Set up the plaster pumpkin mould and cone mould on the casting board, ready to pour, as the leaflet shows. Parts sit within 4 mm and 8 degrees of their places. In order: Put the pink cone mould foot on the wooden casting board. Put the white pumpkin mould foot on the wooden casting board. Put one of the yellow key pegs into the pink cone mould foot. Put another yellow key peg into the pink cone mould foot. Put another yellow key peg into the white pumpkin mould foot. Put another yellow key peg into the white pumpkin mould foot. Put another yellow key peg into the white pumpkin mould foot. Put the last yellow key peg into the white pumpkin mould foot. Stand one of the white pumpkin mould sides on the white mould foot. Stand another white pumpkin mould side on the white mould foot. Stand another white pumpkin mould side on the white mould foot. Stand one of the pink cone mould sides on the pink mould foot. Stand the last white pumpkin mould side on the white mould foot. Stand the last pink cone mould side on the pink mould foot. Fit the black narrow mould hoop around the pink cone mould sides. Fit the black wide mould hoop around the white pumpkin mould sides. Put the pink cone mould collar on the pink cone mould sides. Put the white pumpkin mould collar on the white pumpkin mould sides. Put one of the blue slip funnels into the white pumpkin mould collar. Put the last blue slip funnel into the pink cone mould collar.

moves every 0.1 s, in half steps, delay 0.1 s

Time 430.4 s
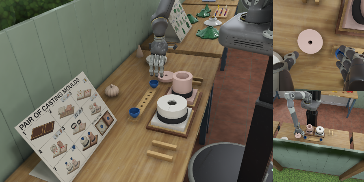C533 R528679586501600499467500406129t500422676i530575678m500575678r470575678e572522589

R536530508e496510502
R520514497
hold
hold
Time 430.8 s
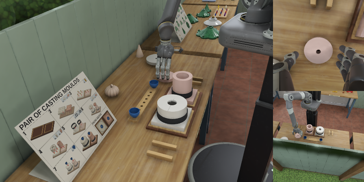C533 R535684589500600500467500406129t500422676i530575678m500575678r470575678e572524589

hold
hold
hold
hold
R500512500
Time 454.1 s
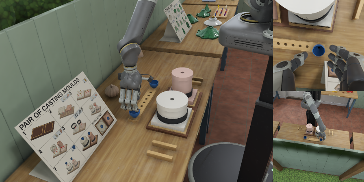C533 R485675493501600500466500406066t500454676i530543678m500543678r470543678e536528525

R500514500500498502500r500503500
R500508498
hold
hold
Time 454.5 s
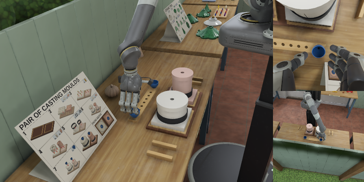C533 R485678493500600500467500406070t500453676i530545678m500546678r470545678e535529525

hold
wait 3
R502510502
R502522502500502500500
R500530502
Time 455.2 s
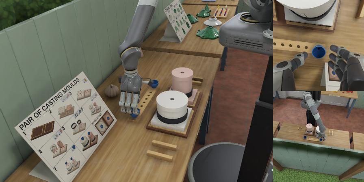C533 R485680493500600500467500406070t500453676i530545678m500546678r470545678e534531524

R498532500
R502526500
R502516500
R500508500
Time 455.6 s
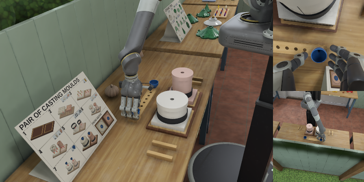C533 R485686493500600500466500406070t500453676i530545678m500546678r470545678e533535524

hold
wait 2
Rt500508500i500492500m500492500r500492500
Rt500512500i500488500m500488500r500488500
Rt500512500i500488500m500488500r500488500
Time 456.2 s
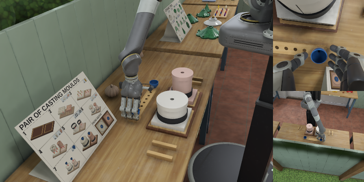C533 R485686493500600500466500406063t500456676i530541678m500542678r470542678e533536523

Rt500512500i500488500m500488500r500488500
Rt500501500i500488500m500501500r500488500
Rt500502499i500501500m500498499r500501500
Rt500507498i500503499m500495498r500502499
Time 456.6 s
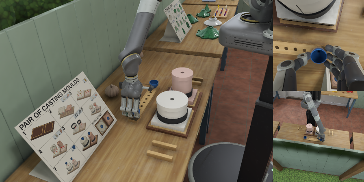C533 R485686493500600500466500406050t500463676i530528678m500536679r470529678e533536523

Rt500511497i500502499m500492499r500501499
Rt500511497i500498499m500492499
Rt500511497i500496499m500489498r500497499
Rt500510498r500497499
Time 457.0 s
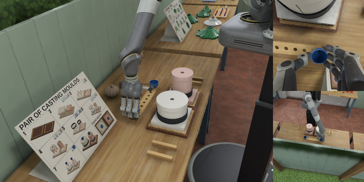C533 R485686493500600500466500406049t500466675i530529677m500538679r470529677e533536523

Rm500487498
hold
R500488500i500499500m500486497r500499500
R502466500
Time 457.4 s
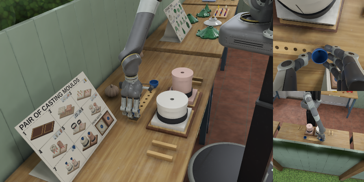C533 R485685493500600500466500406048t500467675i530526676m500539679r470527676e533535524

R504446500
R510434500500502500500
R518430499
R526430497500502498500
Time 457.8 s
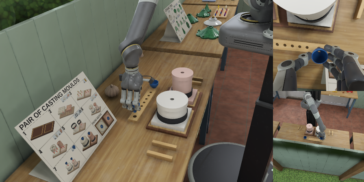C533 R487672493499600500466500406048t500467675i530526676m500539679r470526676e538523525

R536432494
R544436492500502498500
R554440492
R562444491502502498500
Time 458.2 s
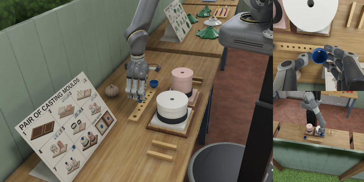C533 R497657491500600500464500407048t500467675i530526676m500539679r470526676e546509525

R571450489502504498500
R577456488
R581466488500502498500
R579478488
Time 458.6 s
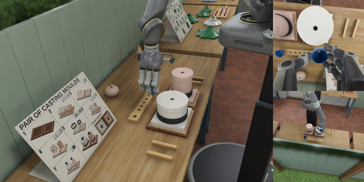C533 R513647489500600500462500407048t500467675i530526676m500539679r470526676e556496523

R573490487500502498500
R563500489
R550510492500502500500
R536516496
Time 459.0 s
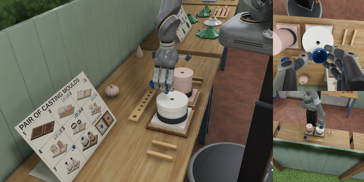C533 R526647486500600500461500408048t500467675i530526676m500539679r470526676e561491519

R526522495500500498500
R516526499
R508522498
hold
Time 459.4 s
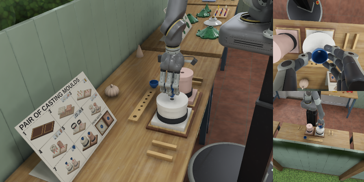C533 R531652486501600501461501408048t500467675i530526676m500539679r470526676e560492515

hold
hold
hold
hold
hold
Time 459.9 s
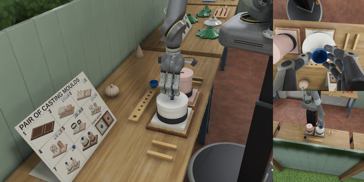C533 R531652486500600501461501408048t500467675i530526676m500539679r470526676e559493515

hold
R500502502498502500500
R502506504496502502500m500485496r500499500
R502508504494500502500
R502508502494500502500
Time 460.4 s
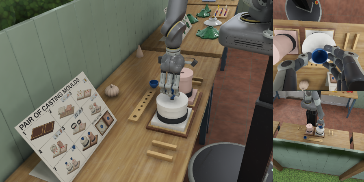C533 R532653486500600498460498408048t500467675i530526676m500538678r470525676e559493516

R500510502496500500500
R500510502498500500500
R500510500
R500510500
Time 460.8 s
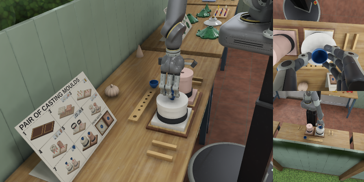C533 R532655486500600496460496408048t500467675i530526676m500538678r470525676e557495516

R500510500
R500508502
R500506500
hold
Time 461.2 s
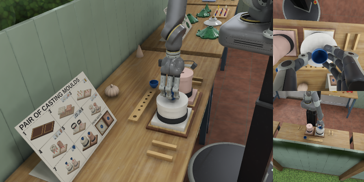C533 R531657486500600496460496408048t500467675i530526676m500538678r470525676e556496515

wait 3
R500502502t500504499m500492499
Rt500499500m500499500
R500502500t500498500i500502500m500501500r500502500
Rt500497500i500503500m500502500r500503500
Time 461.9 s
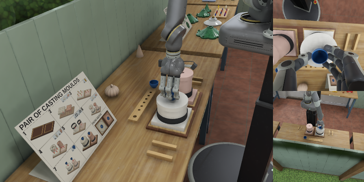C533 R531657486499600496460496408050t500466675i530526676m500539678r470525676e556496515

Rt500496500i500505500m500503500r500505500
Rt500492500i500512501m500508500r500512501
Rt500491500i500513501r500514501
Ri500511501m500503499
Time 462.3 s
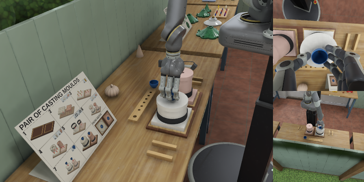C533 R531658486499600496460496408061t500460675i530534677m500545678r470534677e556496515

Rm500498500r500507501
R502496500t500496501i500505501m500499500r500505501
R502478502
R500460508t500497500i500503500
